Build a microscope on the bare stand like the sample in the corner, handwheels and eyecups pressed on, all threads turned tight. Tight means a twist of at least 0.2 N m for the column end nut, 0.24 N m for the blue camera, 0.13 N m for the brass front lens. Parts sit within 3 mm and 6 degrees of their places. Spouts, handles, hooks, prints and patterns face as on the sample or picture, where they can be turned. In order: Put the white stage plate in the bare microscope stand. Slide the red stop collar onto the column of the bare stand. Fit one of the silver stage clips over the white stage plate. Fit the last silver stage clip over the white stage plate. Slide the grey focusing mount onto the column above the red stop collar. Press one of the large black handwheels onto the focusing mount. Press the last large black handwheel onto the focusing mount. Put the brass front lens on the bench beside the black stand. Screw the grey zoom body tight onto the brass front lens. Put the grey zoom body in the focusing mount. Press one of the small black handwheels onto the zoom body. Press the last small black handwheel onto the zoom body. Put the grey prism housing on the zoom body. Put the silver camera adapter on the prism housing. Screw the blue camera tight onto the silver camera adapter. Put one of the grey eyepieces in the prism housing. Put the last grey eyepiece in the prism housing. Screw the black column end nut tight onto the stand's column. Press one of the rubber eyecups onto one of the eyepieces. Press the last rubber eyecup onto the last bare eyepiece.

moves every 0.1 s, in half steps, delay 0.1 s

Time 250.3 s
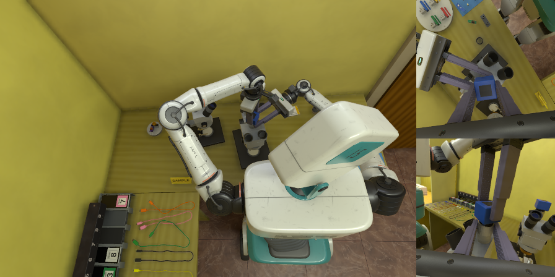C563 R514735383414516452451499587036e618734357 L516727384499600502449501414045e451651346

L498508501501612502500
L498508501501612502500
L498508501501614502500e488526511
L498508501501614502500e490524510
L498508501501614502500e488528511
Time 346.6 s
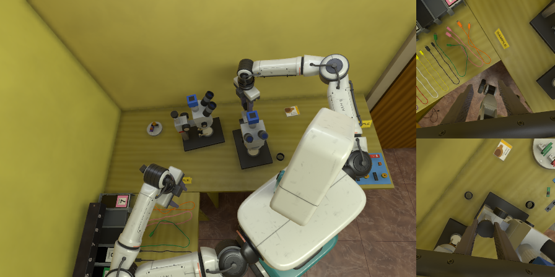C563 R511747411500600500549500413036e582668389 L439731302500600500543500590060e413683235

hold
R500502500500502500514
hold
R500502500500500500500
hold
hold
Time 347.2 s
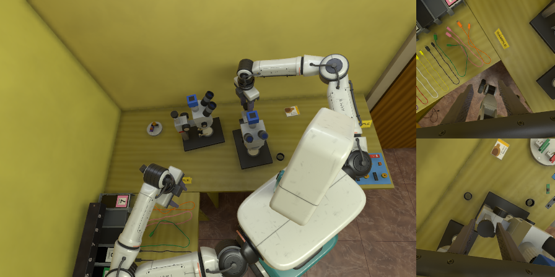C563 R511748411500600500549500413050e582668389 L439731302500600500543500590060e413683235

R500498500
hold
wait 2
R500474500
R504450499
R538452497499498498500
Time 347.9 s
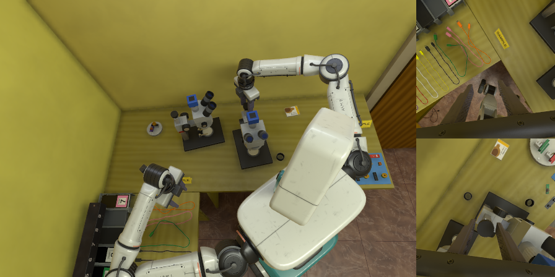C563 R511744411500600500549500413050e583666388 L439731302500600500543500590060e413683235

R574474492498496497506
R591514482495494496500
R591552468492490496500
R575578454490488500500e573530501
R557590443488486504500
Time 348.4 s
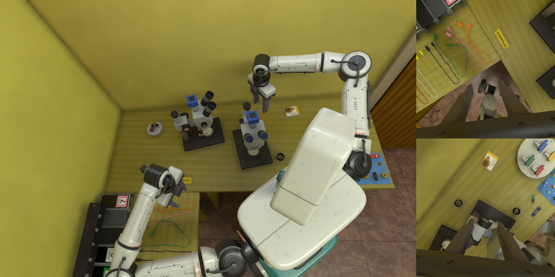C563 R531746405502600496554496416056e603669387 L439731302500600500543500590060e413683234

R548596437486484508500e562560503
R542598439487480510500e561570502
R539598439490476513500
R537594433494472515500e559564489
R535584427500470513500e554556485
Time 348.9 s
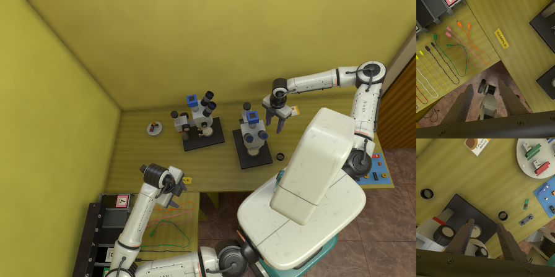C563 R544773388495599485570493428056e620686387 L439731302500600500543500590060e413683234

R531576422502470509500e540546487
R526570431502472506500e521546492
R518564447501478504500e510536497
R512556469500488503500e497522502
R506544488501494502500e494516505
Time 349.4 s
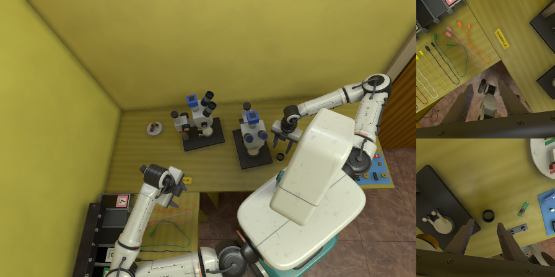C563 R551793371491598485585499448056e625696385 L439731302500600500543500590060e413683235

R503526498e495512504
R500508500e498504501
Re498500501
hold
R500502500
R499516498
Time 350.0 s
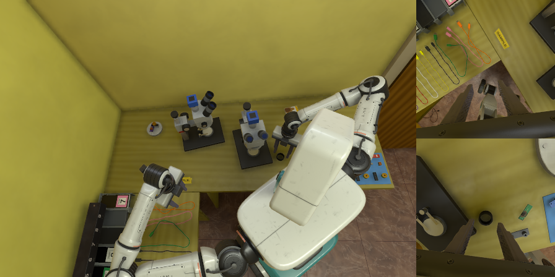C563 R551798370491599485586500449056e624698385 L439731302500600500543500590060e413683235

R497530500
R498536501
R500536500e492520503
R502530499e496520501
R500522500e497518500
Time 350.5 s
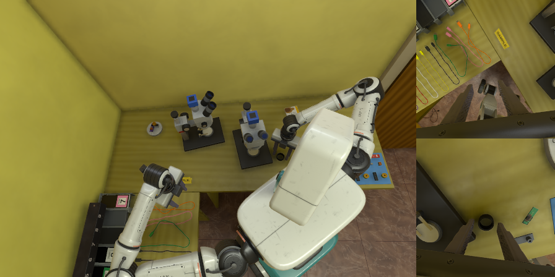C563 R551806370491598485586500449056e621702387 L439730302500600500543500590060e413683235

R498510501e499514498
Re502504499
hold
R500500500500500500460
R500500500500500500460
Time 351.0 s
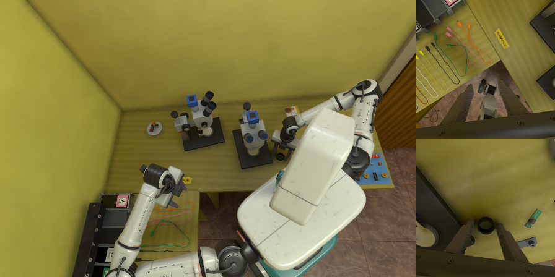C563 R551808370491599485586500449056e621704387 L439731302500600500543500590060e413683235

R500500500500500500460
hold
R500500500500500500460
R500500500500500500490
R500500500500500500490
R500496500500500500490
R500488500
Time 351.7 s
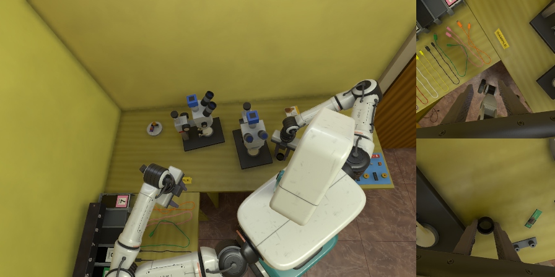C563 R551808370491599485586500449038e622703387 L439731302500600500543500590060e413683235

R500478500
R500472500
R500468500
R500468500
R500480500
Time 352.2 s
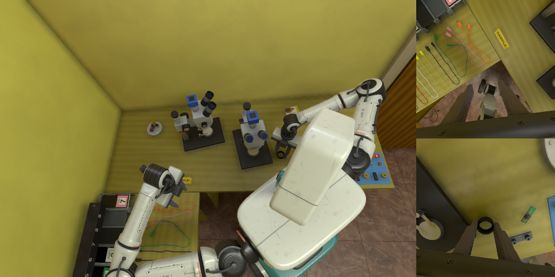C563 R551800370491599485586500449038e624701385 L439731302500600500543500590060e413683235

R500494500
hold
hold
R497472502501498502500
R495442506506494501500
R493416510508490501500
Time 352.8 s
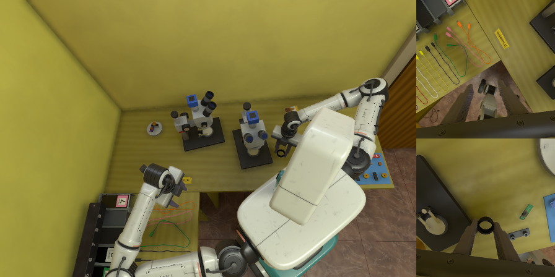C563 R550793371491599487587502451038e626699384 L439731302500600500543500590060e413683235

R490398510510488500500e508462494
R487386512510488500500
R484380512512486499500
R484380512513484498500
R482380513514482499500
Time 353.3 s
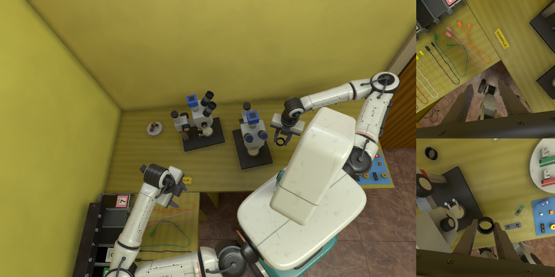C563 R547762374492600497593507463038e627689383 L439731302500600500543500590060e413683234

R478380511514482499500e475446504
R474380505515480496500e462434506
R464384495516478495500
R452392483521474494500
R433414470525468494500
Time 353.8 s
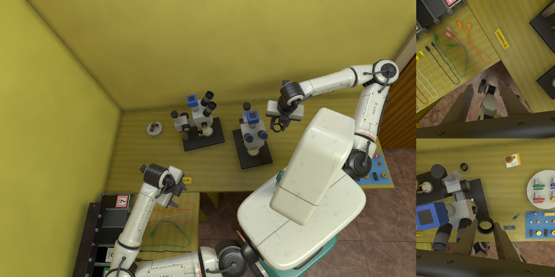C563 R538730374493599512598509484038e615672385 L439730302500600500543500590060e413683235

R415438456527464490500
R405464449529462489500e356422485
R406488448530460487500e356434470
R425510449529464486500
R448526454524470489500
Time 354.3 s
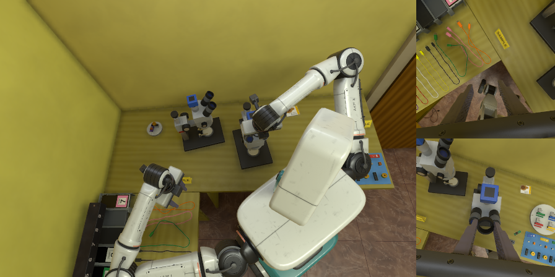C563 R515722360497593538598495520038e577653380 L439731302500600500543500590060e413683235

R470536480515482494500
R486536505506492498500
R496522511
R499508506
hold
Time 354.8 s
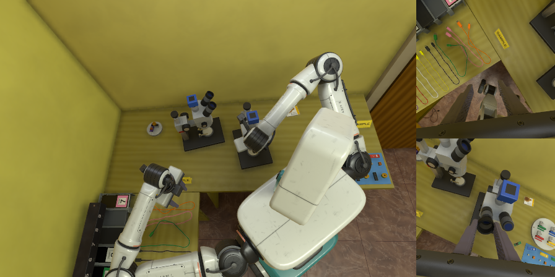C563 R511729359496590544596491528038e569653378 L439731302500600500543500590060e413683235

hold
R503504500
R504510505500498500500
R503512508
R500512510
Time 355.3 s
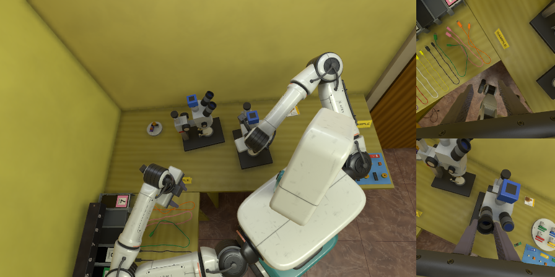C563 R512730359496590544595491528038e569654379 L439731302500600500543500590060e413683235

R499512508
R498510507
R499508506
R499508506
R499508506
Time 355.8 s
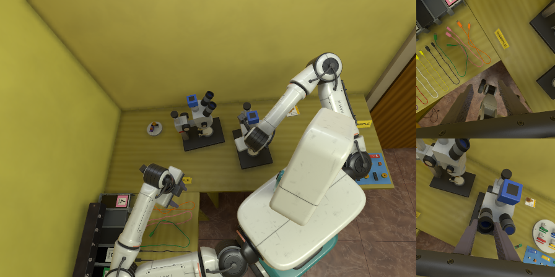C563 R511733362496590544595491528038e569656380 L439731302500600500543500590060e413683235

R499508506
hold
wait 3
R502500499
R500498497
R502496496
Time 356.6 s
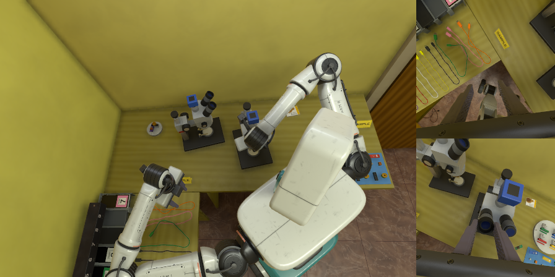C563 R511734362496590544595491528038e569656380 L439731302500600500543500590060e413683235

R500496497
R500498497
hold
hold
R501504502500498500500
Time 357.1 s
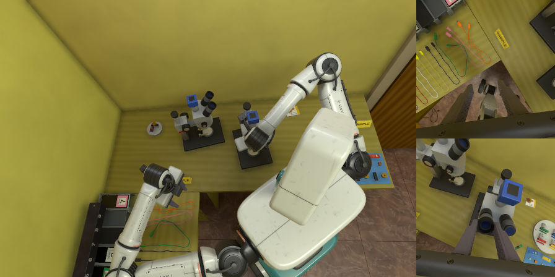C563 R511733362496590544595491528038e569656380 L439731302500600500543500590060e413683235

R502506503499496498500
hold
hold
R500502500500500500513
hold
R500500500
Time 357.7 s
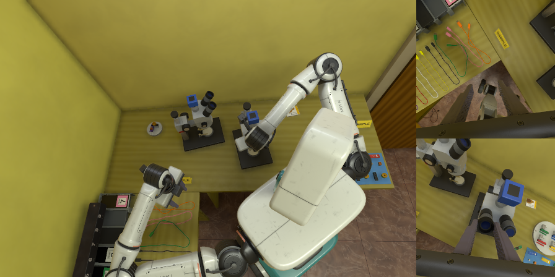C563 R511734362495590544595490530042e570657381 L439731302500600500543500590060e413683235

hold
hold
R500500500
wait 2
R504476489
R514452485498504501500
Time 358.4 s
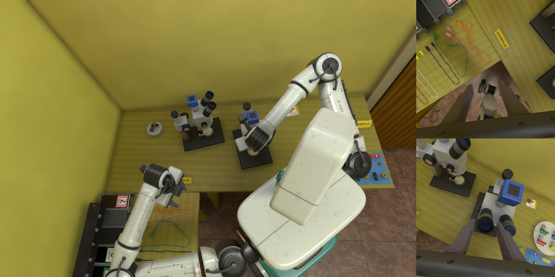C563 R512732361495590544595490530051e570656380 L439731302500600500543500590060e413683235

R545452504492514509500
R577466533486524515504
R593492555484532519500e651534525
R591514569482538519500e656558516
R580534577482540519500e645580507
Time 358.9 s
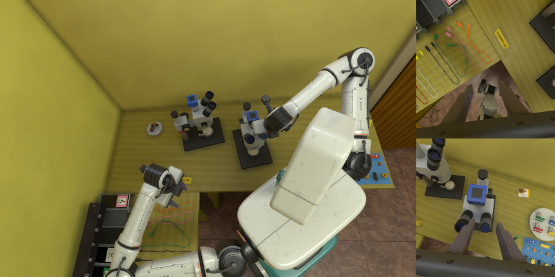C563 R531726371491594534600507507055e603662384 L439731302500600500543500590060e413683234

R565552584482542519500e628590497
R546568588480544520500e600584488
R528576589479546518500
R508580588479548518500
R491584589479548518500
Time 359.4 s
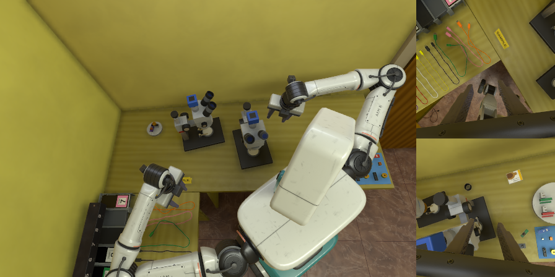C563 R542744394484597519590522463055e627683382 L439730302500600500543500590060e413683234

R474584586479546518500
R461584584478546517500
R449582583476544515500
R443580580475544514500e437516532
R437580577477542512500
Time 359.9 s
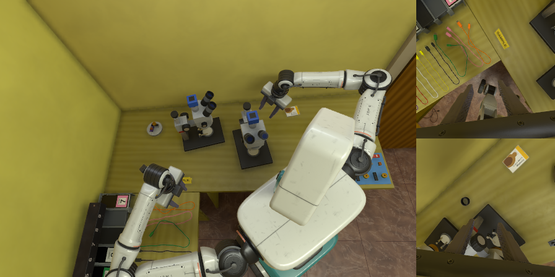C563 R532767417475597505562519424055e618690388 L439731302500600500543500590060e413683235

R433578575477540510500
R430576570477540510500
R425574563479538508500
R434572552482530506500
R446566538485522504500
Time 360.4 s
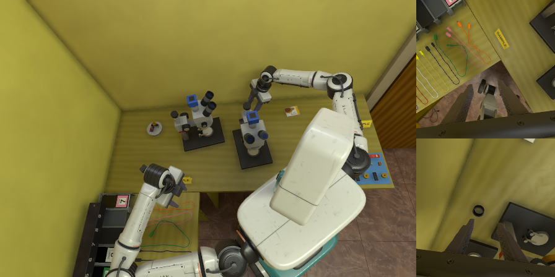C563 R514787435468595493531503405055e592702394 L439731302500600500543500590060e413683235

R464558522492514503500
R480546510498506501500
R490526503
hold
hold
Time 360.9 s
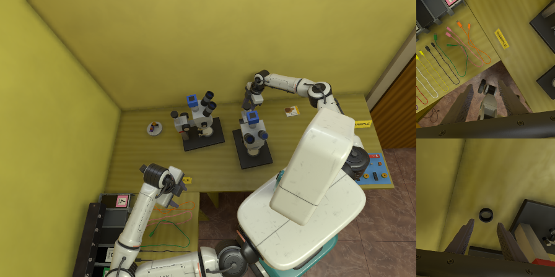C563 R509797438467594491525500403055e583709394 L439731302500600500543500590060e413683235

hold
R498516501
R498534501
R498540501
R501538502
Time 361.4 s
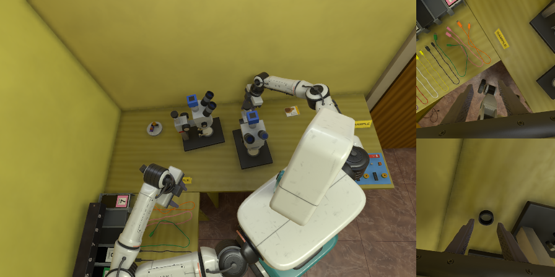C563 R509803438467594491525500403055e580713393 L439731302500600500543500590060e413683235

R500530500
R500522500
R500510500501502502500
R500504500
R500500500500500500500
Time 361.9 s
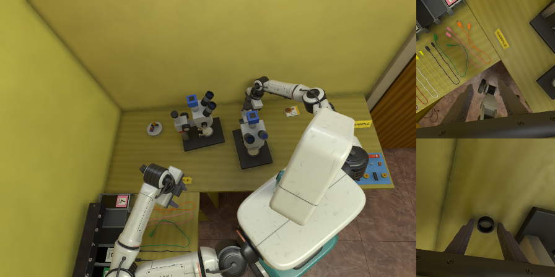C563 R509808438466594492524501403055e579716392 L439731302500600500543500590060e413683235

R500500500499500498460
R500500500500500500460
R500500500500500500460
hold
R500500500500500500462
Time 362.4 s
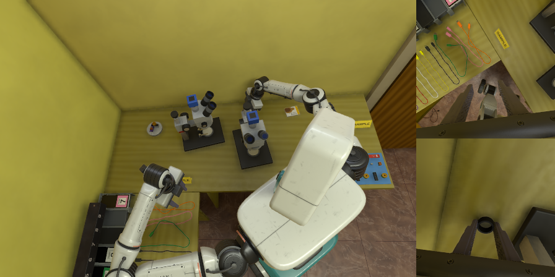C563 R509808438467594492524500403038e579716392 L439731302500600500543500590060e413683235

hold
hold
R500494500
R500488500
R500480500
R500472500
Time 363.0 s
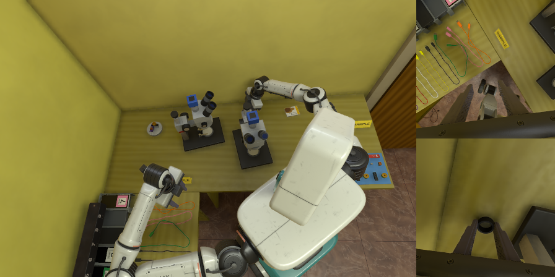C563 R509806438467594492524500403038e580714392 L439731302500600500543500590060e413683235

R501466502
R500468500
R502480499
hold
hold
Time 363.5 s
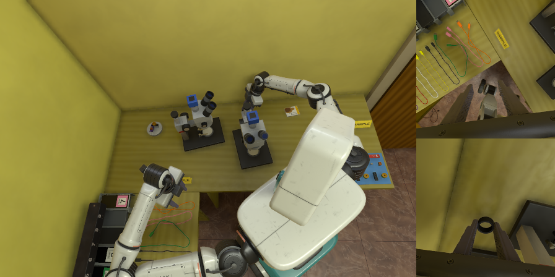C563 R509799438467594492524500403038e582711393 L439731302500600500543500590060e413683235

hold
R507484490506490498500
R519466478514476495500
R533448468518466491500
R545440459520458490500
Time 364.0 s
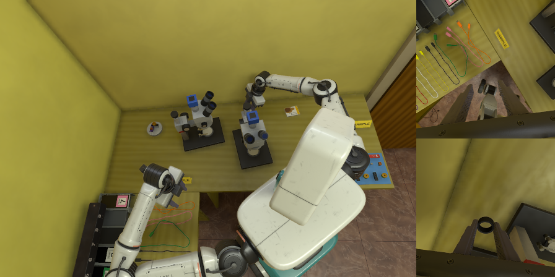C563 R513792434471596496539508408038e591704394 L439731302500600500543500590060e413683235

R557434455522452486500
R569430451522448483500e573440488
R568424447522448483500
R563416443520448483500
R549408441517450482500
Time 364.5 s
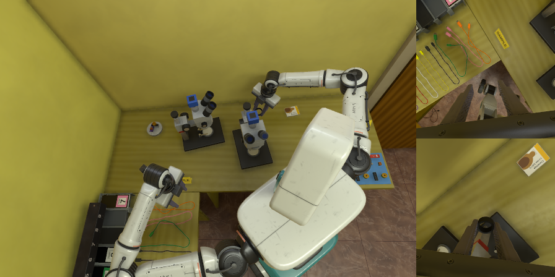C563 R530772420484598507578517440038e610689391 L439731302500600500543500590060e413683235

R533402441514452482500
R521400442514450482500
R518402444517448480500e506454488
R518412447520450477500e497452490
R515420446520450477500e491456492
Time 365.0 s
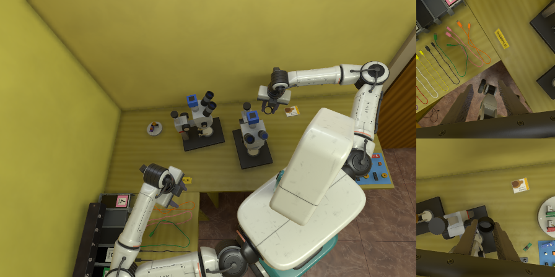C563 R537746404495598520598509485038e616678387 L439731302500600500543500590060e413683235

R507426432519452478500e480454493
R499428416514456479500e465446493
R493434403510462480500e450440493
R484444395506466481500
R477456392501468482500
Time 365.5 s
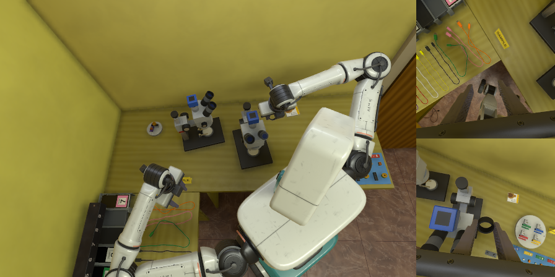C563 R536727381502594533596489524038e606663385 L439731302500600500543500590060e413683235

R470466393498470481500
R467486405496472481500
R464506425492474483500
R473524463494482489500
R484532495496492495500e474506502
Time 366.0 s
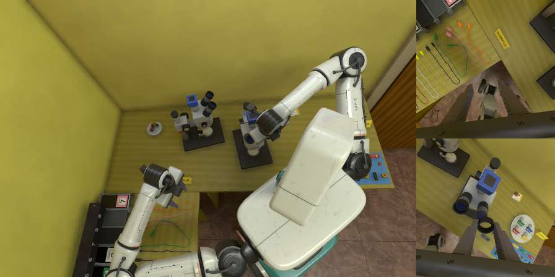C563 R528726360509594533585476547038e583654382 L439731302500600500543500590060e413683235

R492522506
hold
hold
hold
R500506503
R498510504501500502500
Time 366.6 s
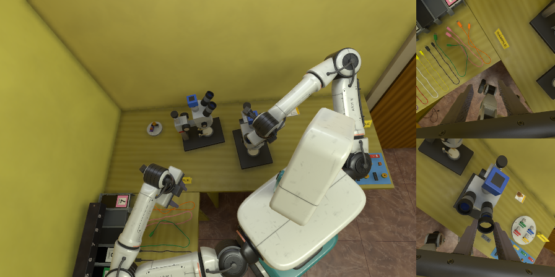C563 R527728361509594532584476548038e583655382 L439731302500600500543500590060e413683235

R498512507
R499512508
R500512510
R500510507
R499508506
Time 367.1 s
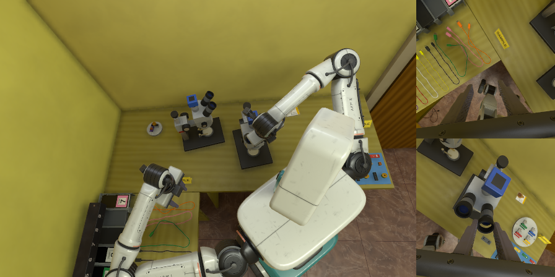C563 R527732363509594532585476548038e583657383 L439731302500600500543500590060e413683235

R499508506
R499508506
R499508506
hold
hold
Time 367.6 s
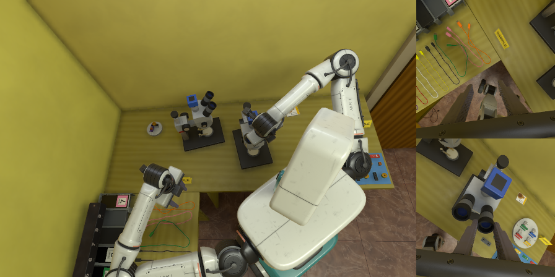C563 R527734364509594532585476548038e583658384 L439731302500600500543500590060e413683235

hold
hold
R500498497
R499496496
R499496496
hold
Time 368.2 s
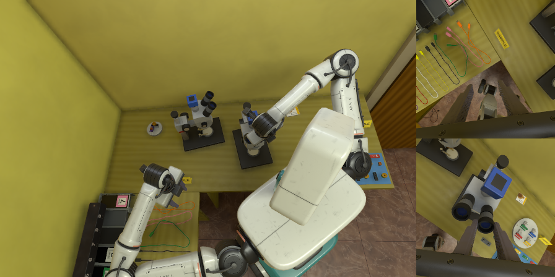C563 R527733364509594532585476548038e583658384 L439731302500600500543500590060e413683235

hold
R501502502500498500500
R501506504500496500500
R501506504
hold
hold
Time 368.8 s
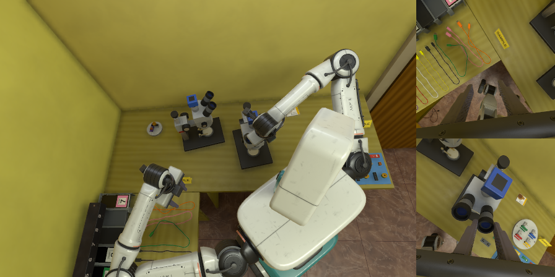C563 R527734364508594532584476549038e583658384 L439731302500600500543500590060e413683235

R500502500500500500514
hold
hold
hold
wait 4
R498476491
